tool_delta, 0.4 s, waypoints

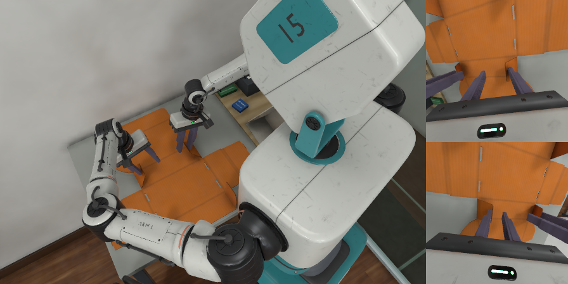R -145 1023 683, -23 96 -13, -83 -27 -48, 30. L -270 1022 609, 22 97 13, -83 26 -49, 66. Base. Camera 1847, -3 82 56, 100 4 0

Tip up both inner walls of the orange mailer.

R547433453523500500569 L551574454476500500520 B500500500
